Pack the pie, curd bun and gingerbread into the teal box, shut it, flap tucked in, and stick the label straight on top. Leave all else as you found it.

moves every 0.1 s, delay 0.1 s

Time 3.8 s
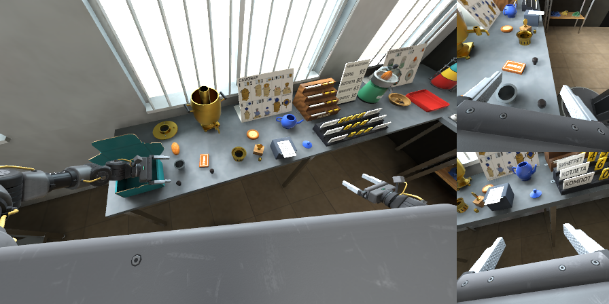C558 R653673319473555579595503531110e650587225 L428674335584548525518518403110e361586278

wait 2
R500499500
Re502500498 L500499500e498501499
Re503501498 Le496502499
Re504502497 Le495502498
Re504501497 Le494502498
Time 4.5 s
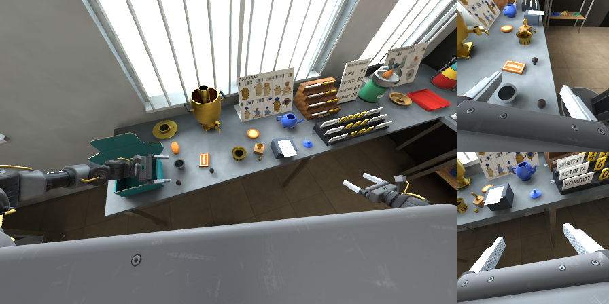C558 R653671319473555579595503531110e651585224 L428671335584548525518518403110e360584277

R500499500e504502497 Le494504497
Re504502496 Le493504497
Re505503496 Le493505497
Re505503495 Le492506496
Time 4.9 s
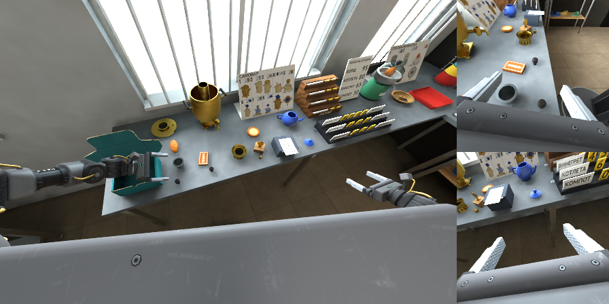C558 R653664319473556579595503531110e652580222 L428665335584548525518518403110e357580276

Re505503495 Le492506495
Re504504495 Le492507495
Re504505495 Le492508494
Re503507493 Le492509494
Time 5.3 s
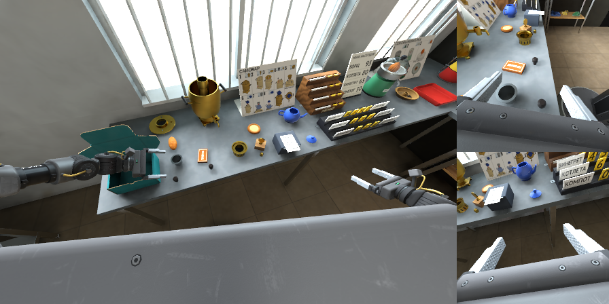C558 R653656319473556579595503531110e654573220 L428656335584548525518518403110e354574274

Re500514489 Le492509493
Re496522484 Le493509494
Re494527482 Le494509493
Re494528484 Le494510494
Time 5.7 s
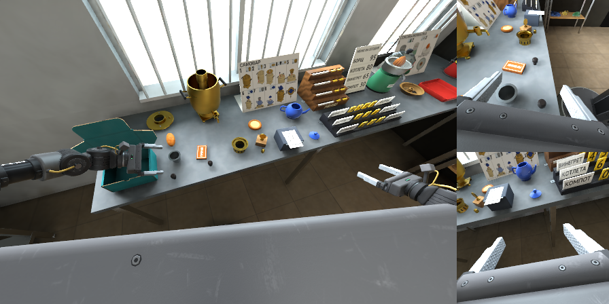C558 R653646319473555579595503531110e653571215 L428647335584548525518518403110e351568272

Re495527487 Le494510493
Re496526489 Le494511493
Re496525490 Le495512493
Re497523492 Le495512493
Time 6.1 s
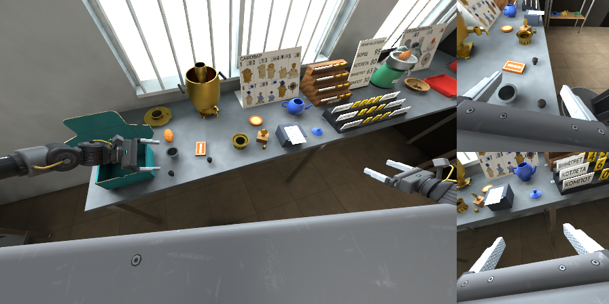C558 R653637319473556579595503531110e651572210 L428637335584548525518518403110e349563269

Re498521494 Le496511494
Re498519495 Le497510495
Re498517496 L500500500e497509495
Re499515497 Le498508496
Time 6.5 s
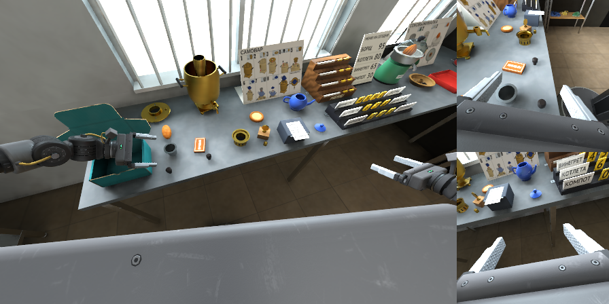C558 R653629319473555579595503531110e650572207 L428630335584548525518518403110e348560266

R500501500e499513498 Le498508497
Re499510498 Le498507497
Re500507499 Le499505498
R500501500 L500501500
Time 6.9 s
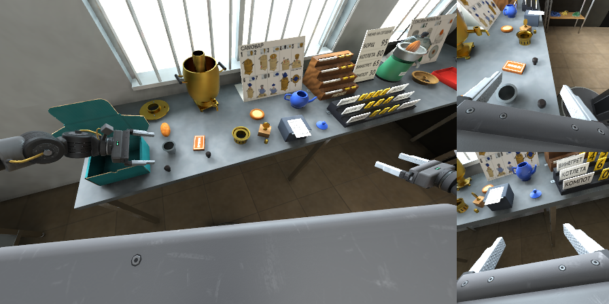C558 R653625319473555579595503531110e650571207 L428625335584548525518518403110e347558265

hold
hold
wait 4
R498501501500500501500
R495503503e500506502
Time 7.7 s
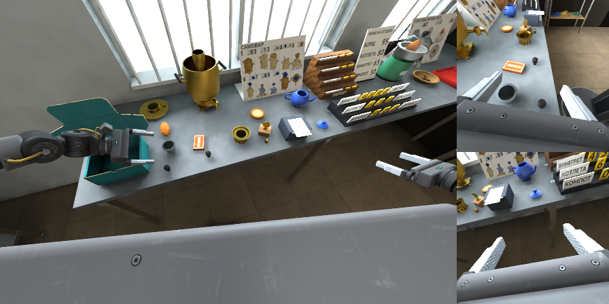C558 R653624319473555579595503531110e650571207 L428625335584548525518518403110e347558265

R491505504499500503500e499510503
R488507506499500504500
R485507507499500505500
R482509509498500505500
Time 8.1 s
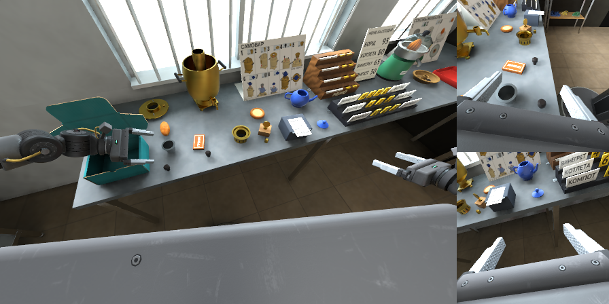C558 R649626321470555578595507531110e650574209 L428624335584548525518518403110e347557265

R479510510498500506500e500513511
R476511512498500507500e499517513
R473511514497500507500e498519513
R469511515497500507500e499517516
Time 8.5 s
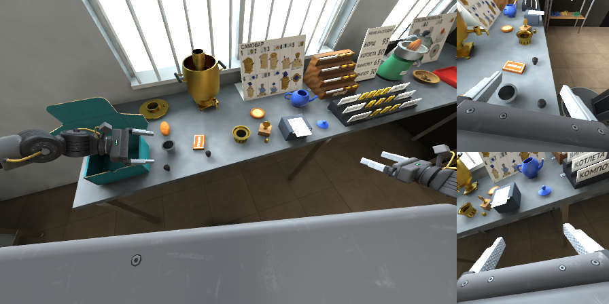C558 R641630326466554577594517530110e650580213 L428624335584548525518518403110e347557265

R466510516496499508500e499517518
R463509517496499509500e498517520 L500500500
R460508519496498509500e498518523
R457507519496498508500e498517525
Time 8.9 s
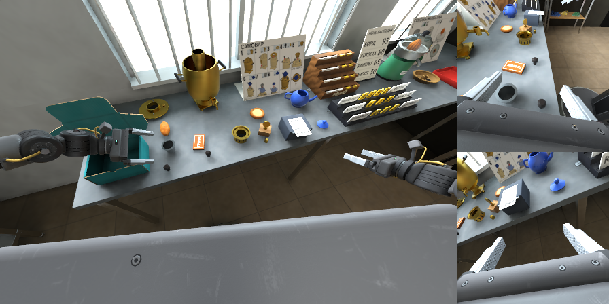C558 R627634333459554574591529530110e649587221 L428624335584548525518518403110e347557265

R456505519495497508500e498517527
R455503519495497508500e497515529
R453501518495497507500e497513531
R452499517495496506500e497511532
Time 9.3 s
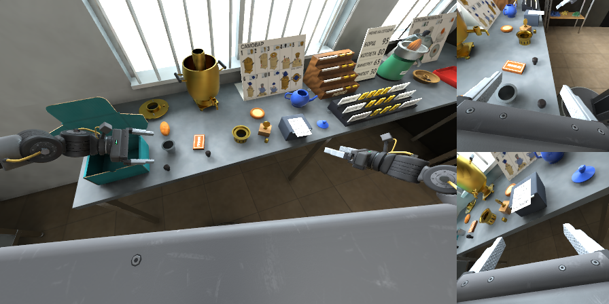C558 R609636341450553568586540531110e648593233 L428624335584548525518518403110e347557265

R451499515494496505500e497509534
R451499512493495505500e497506536
R452499508492494504500e497503537
R454498505491494502500e497501537
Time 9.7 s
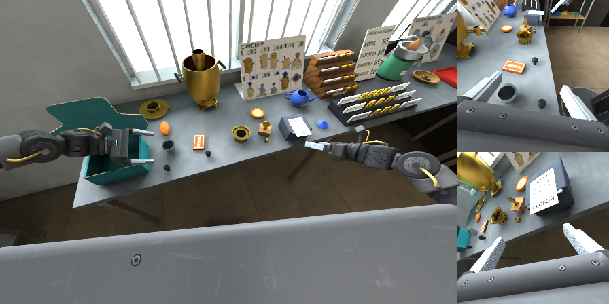C558 R590636346443555561581549532110e647596247 L428624335584548525518518403110e347557265

R457498502491494501500e497497538
R462499500491495499500e498493537
R467499498491495498500e498490536
R472498497491496496500e498487536
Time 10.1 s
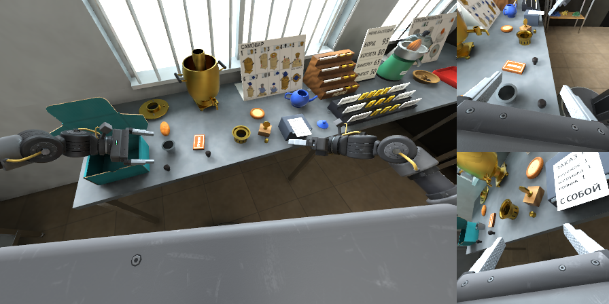C558 R573636347438562549578553532110e646594261 L428624335584548525518518403110e347557265

R478498497492497495500e498485534
R483498496492498493500e499483532
R489499496493499492500e499480530
R494498496494500491500e499478528
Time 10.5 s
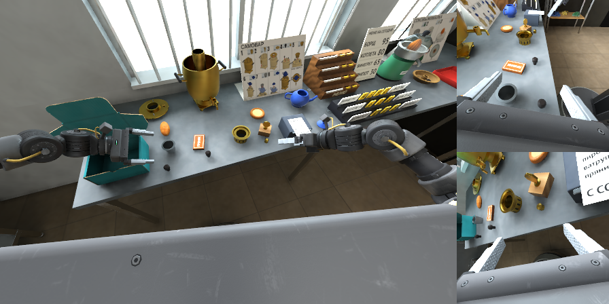C558 R565635346442571539581551529110e645588274 L428624335584548525518518403110e347557265

R499499497494501491500e499477525
R504498498495502490500e499477523
R509498498496502490500e500475520
R513497498497503490500e500475517
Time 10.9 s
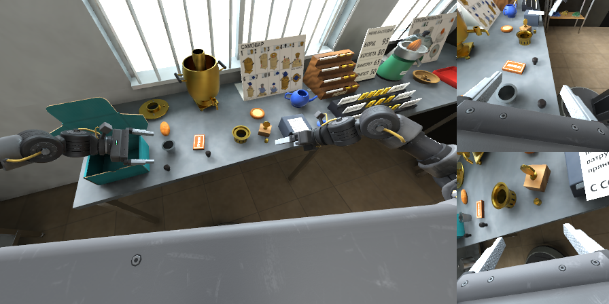C558 R565635345452581535588542523110e645579283 L428624335584548525518518403110e347557265

R516496499497505489500e500475516
R518496499498506489500e501474513
R521496500499506490500e500475510
R522495500499506490500e501478508
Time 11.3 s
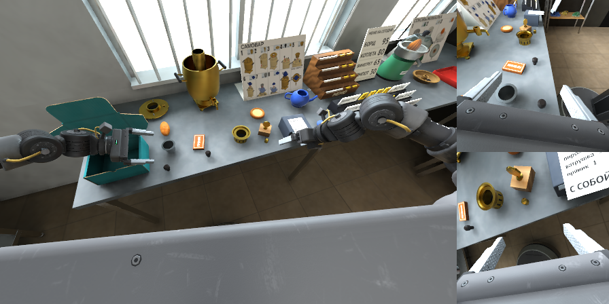C558 R571633345467588535594529516110e646569288 L428624335584548525518518403110e347557265

R523493500500507491500e501478506
R523493500500507491500e501477506
R524493500501507492500e500479503
R523493500501506492500e501482502
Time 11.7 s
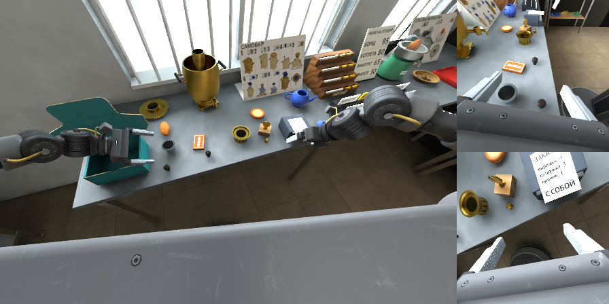C558 R580631345481591537598517507110e646560290 L428624335584548525518518403110e347557265

R523493500501507493500e501483501
R521493500501506494500e501485500
R520493500501506494500e502487500
R518493499501505495500e500487499
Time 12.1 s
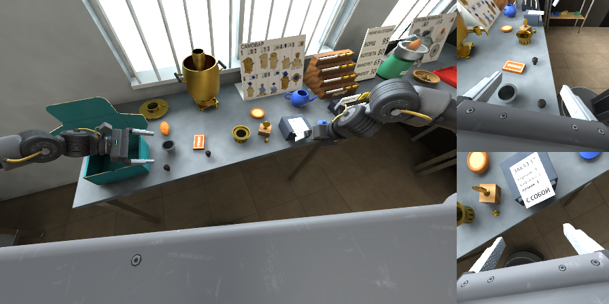C558 R589628345493592540600508499110e647554290 L428624335584548525518518403110e347557265

R516493499501505495500e501487501
R514494499501505496500e501491500
R512495500501504497500e500493499
R510496500501503498500e502493498
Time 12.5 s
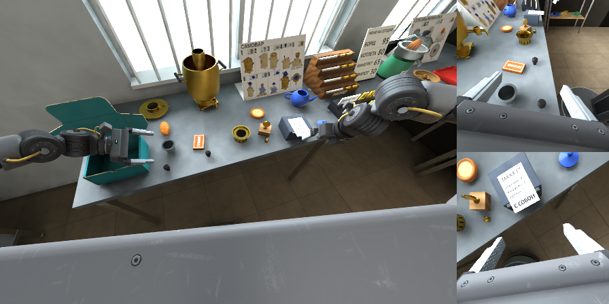C558 R596625344501591541600502492110e648550289 L428624335584548525518518403110e347557265

R507497500501502498500
R504498499
R502500499500501499500
hold
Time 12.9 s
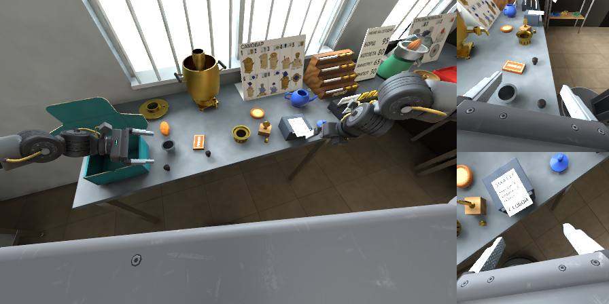C558 R598624344504591542599500489110e648548289 L428624335584548525518518403110e347557265

hold
hold
B500500504
B500500512
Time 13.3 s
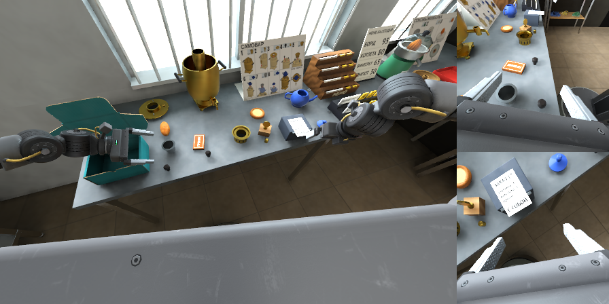C558 R598624344505591542599500489110e648548289 L428624335584548525518518403110e347557265

B500500523
R499499501 L499500499 B500500533
L498500499 B500500543
B500500552
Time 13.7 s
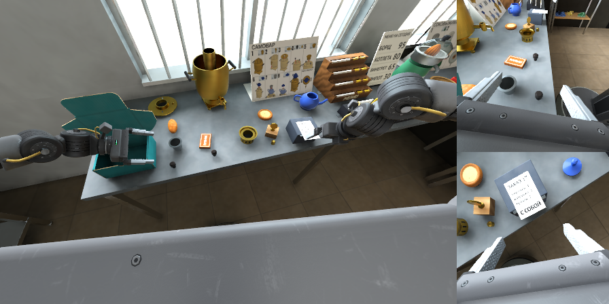C558 R598624344505591542599500489110e647548289 L428624334584548525518518403110e347557265

R499500500 B500500560
R499500500 B500500567
R499500500500499500500 L499500499 B500500573
B500500577
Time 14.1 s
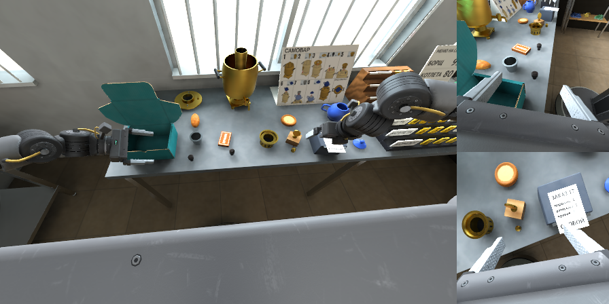C558 R598624345505591542599500489110e647548289 L427624334584548525518518403110e347557265

B500500581
R499499500 B500500584
B500500585
B500500585
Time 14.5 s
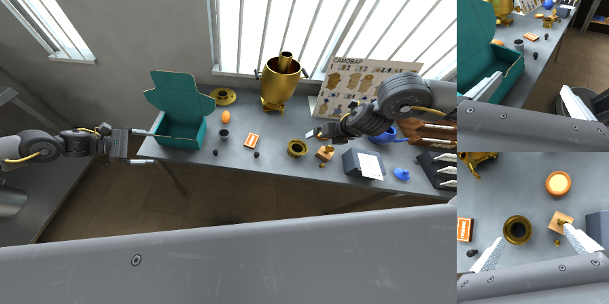C558 R598624345504591542599500490110e647548289 L427624334584548525518518403110e347557264

B500500583
B500500579
B500500576
B500500569
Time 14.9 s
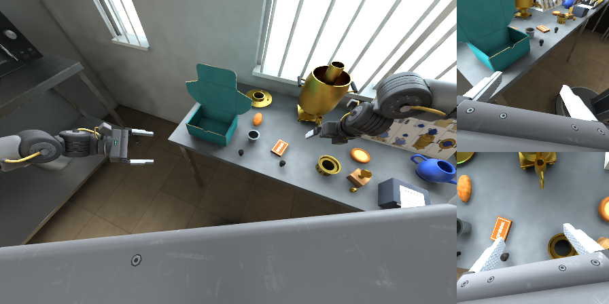C558 R598624345504591542599500490110e647548290 L427624334584548525518518403110e347557264

R501500499 B500500562
B500500555
L501500500 B500500546
B500500536
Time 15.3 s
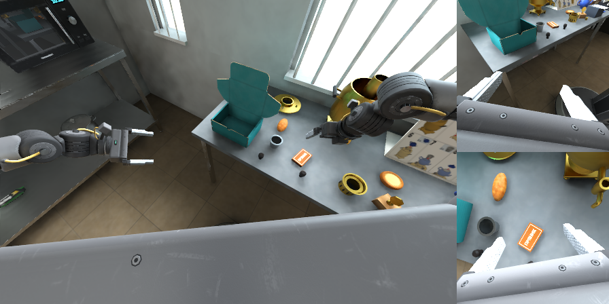C558 R598624345504591542599500490110e648548289 L427624334584548525518518403110e347557264

B500500527
R501500499 L501499501 B500500517
R502500499500501500500 L502499501 B500500507
hold
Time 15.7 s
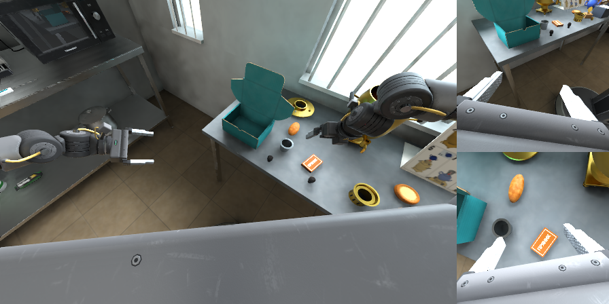C558 R598624344505591542599500489110e648548289 L428624335584548525518518403110e347557265

hold
hold
hold
R504502508498502500500
R509506517496505501492
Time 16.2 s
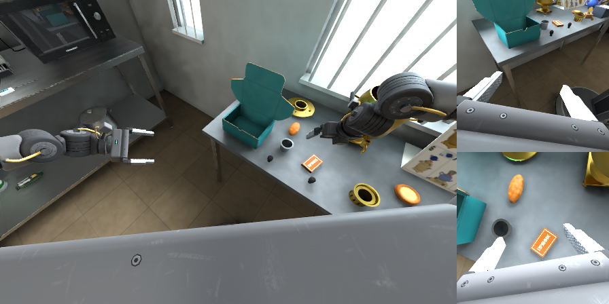C558 R598624344505591542599500489110e647548290 L428624335584548525518518403110e347557265

R514511531494510501500
R515515540492513502486
R511517547490515502500
R504518549489516503493e466502543
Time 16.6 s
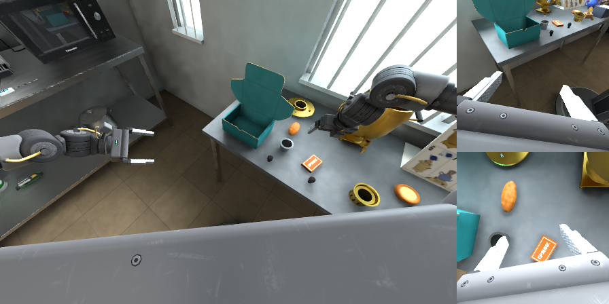C558 R604629357508594532597500475096e641550299 L428624335584548525518518403110e347557265

R493518548490516504500e457498548
R485517548490516504495e449500548
R477516543491515504500e444504547
R473515538492514504500e442508542
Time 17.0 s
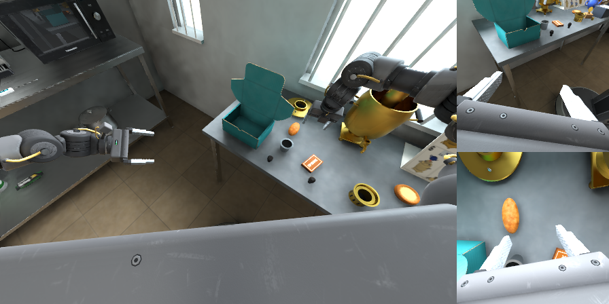C558 R601636376508598516589500454084e622550318 L428624335584548525518518403110e347557265

R475511529494511503500e449505531
R482508519497508502500e464502520
R490503510499504501500e480499511
R497500503500501500497
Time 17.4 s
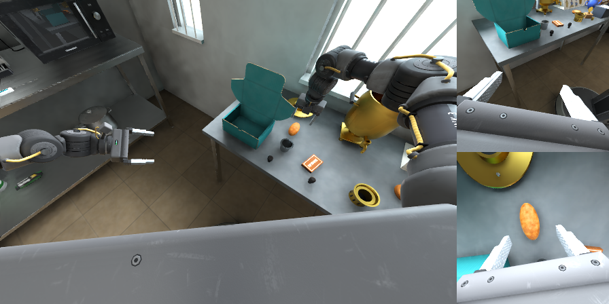C558 R593641386505600507582500442084e607552327 L428624334584548525518518403110e347557265

R499499501500500500497 L500499499
R500500500500500500497
hold
hold
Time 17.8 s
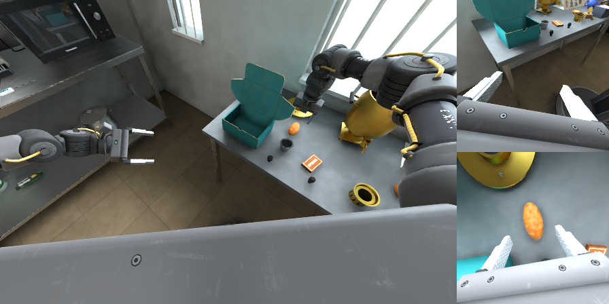C558 R592640387505600507581500442081e606552328 L428624334584548525518518403110e347557265

hold
hold
R502510500 L501500500
R502520501
R502531501
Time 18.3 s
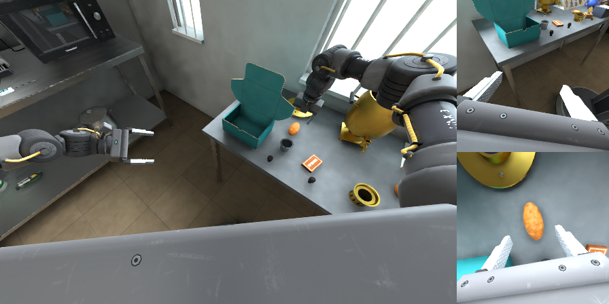C558 R592643387505600507581500442081e605554328 L428624335584548525518518403110e347557265

R501536502
R502536501
R501530501501500500500
R500523501
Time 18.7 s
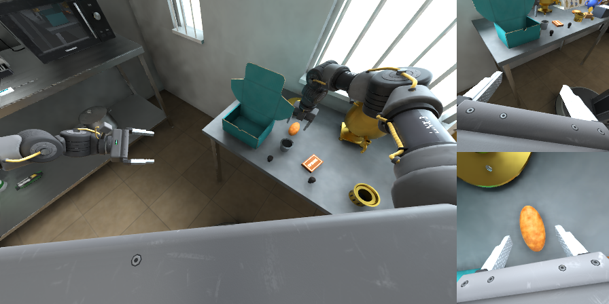C558 R593656388505600507582500442081e601562329 L428624334584548525518518403110e347557265

R501516500
R501508500
hold
hold
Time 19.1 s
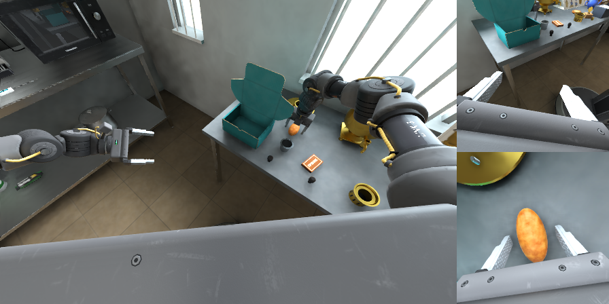C558 R593661388505600507581500442081e600565329 L428624335584548525518518403110e347557265

hold
R500500500
R500499500500500500460
hold
hold
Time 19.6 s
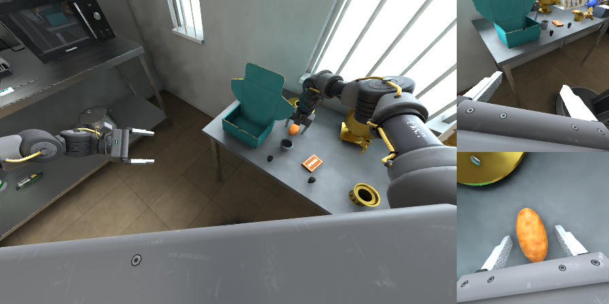C558 R593661388505600507581500442068e600565329 L428624334584548525518518403110e347557265

hold
hold
hold
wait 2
R500492500
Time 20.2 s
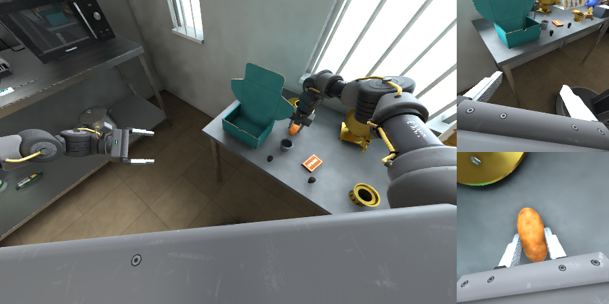C558 R593661388505600507581500442041e600565329 L428624334584548525518518403110e347557265

R500484500
R500474500
R500469499
R500464500
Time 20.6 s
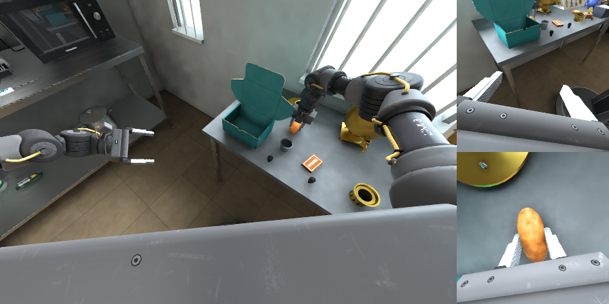C558 R593654388505600507581500442041e603559328 L428624334584548525518518403110e347557265

R500464500
R500471500
R500480499
R500490500
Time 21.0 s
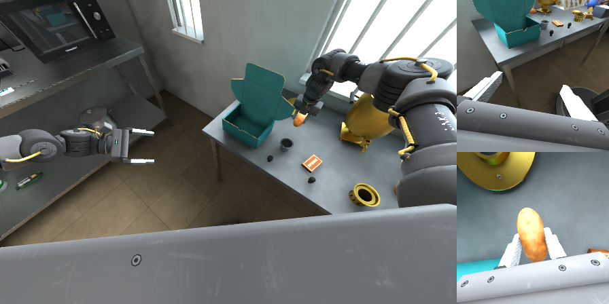C558 R593642388505600508581500442041e606552328 L428624335584548525518518403110e347557265

R500496500
hold
hold
hold
R506495493500497500500
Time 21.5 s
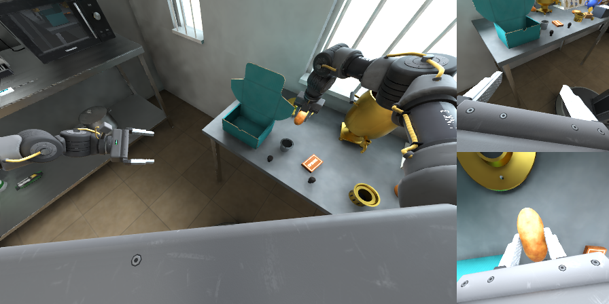C558 R593640388505600507581500442041e606552328 L428624334584548525518518403110e347557265

R512490485500494500500
R519482473501490500500e540479478
R517479463502486499500e546474471
R506481454504483498500e546477467
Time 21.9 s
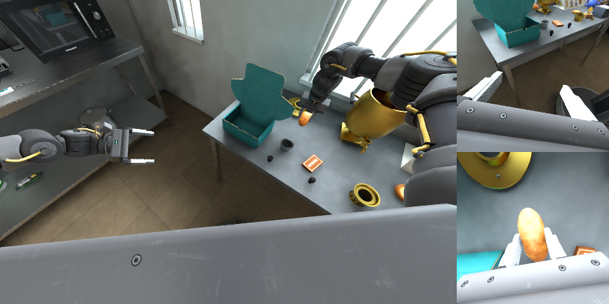C558 R598635381505599509587500450041e619545320 L428624334584548525518518403110e347557265

R489486451506482498500
R470489455506482498500 L499500500
R458490463506482498500
R449491475505484499500
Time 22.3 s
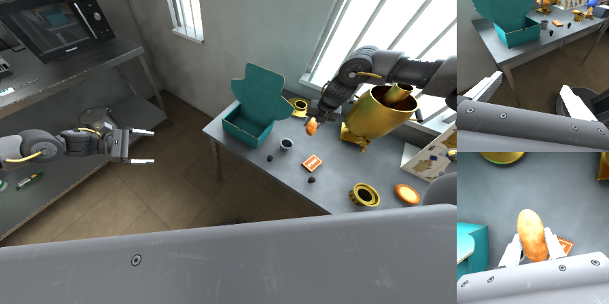C558 R591630363505598518596500473041e629541312 L428624335584548525518518403110e347557265

R445491484504486499500
R441490493503488500500e466485525
R441490501502489500500e457479528
R442490509501492500500e452481528 L500500500
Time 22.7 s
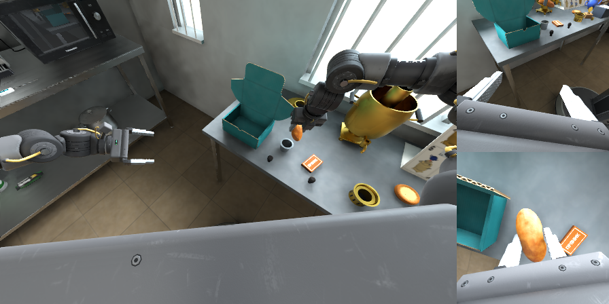C558 R570626358502597525600500491041e618536320 L428624335584548525518518403110e347557265

R443491515501494500500
R444492522
R447495526501500500500
R451499531502503500500
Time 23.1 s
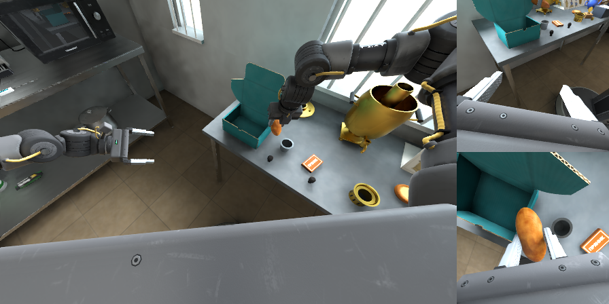C558 R548622365501597526600500498041e598534330 L428624335584548525518518403110e347557265

R452502536503506500500
R457507540503509500500
R461511542504512500500
R468514543504514500500
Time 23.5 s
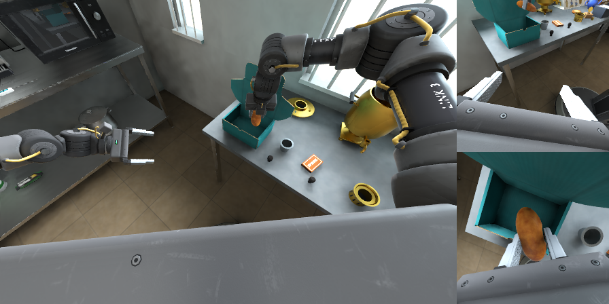C558 R529624379504596528599500489041e576537336 L428624335584548525518518403110e347557265

R473516541505515499500
R481513533504513499500
R487509522503509500500
R495504512502505500500
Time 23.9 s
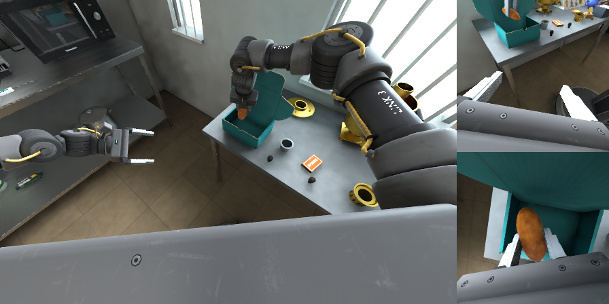C558 R519629393510594531596500471041e556544336 L428624334584548525518518403110e347557265

hold
hold
R501500500
hold
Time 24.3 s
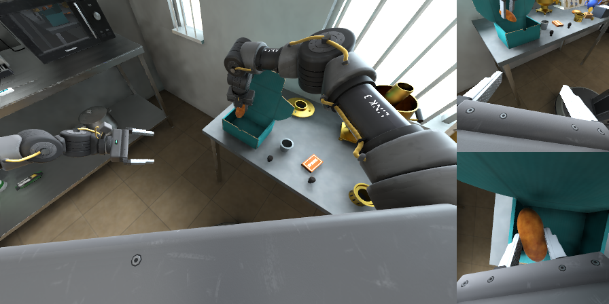C558 R518630396511594532595500468041e554545337 L428624335584548525518518403110e347557265

hold
R500500500
hold
R502508501
R502518502
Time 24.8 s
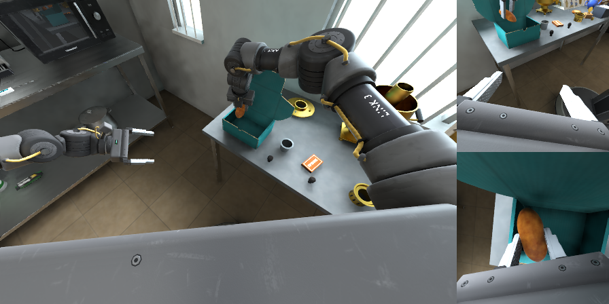C558 R518630396511594532595500468041e554545337 L428624335584548525518518403110e347557265

R502533503
R502544504
R503550503
R502547501
